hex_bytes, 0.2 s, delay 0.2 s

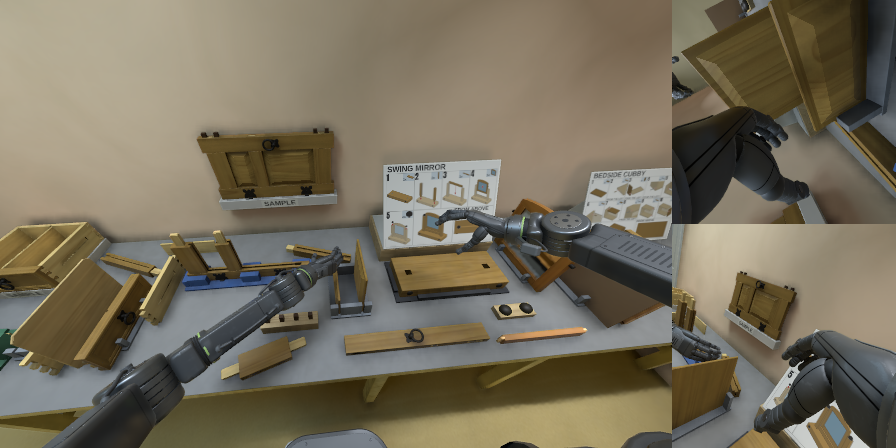R 286 409 391, -56 82 11, -46 -42 78, 71, tips 13 -2 105, 18 81 105, 3 81 105, -11 81 102, -23 80 90. L -34 567 455, -5 31 95, -100 -4 -4, 54, tips 12 -6 104, 18 -73 105, 3 -72 105, -11 -73 102, -23 -74 92. Base. Head -5 43. Camera 714, 0 68 73, 100 0 0

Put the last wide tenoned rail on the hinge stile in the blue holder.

8008008008008008001DA80080080080080080080080080080080080080080080077A88B7957588CE6A129080186B80080579D8007FF79580080078F8018077B17E2800800800800800
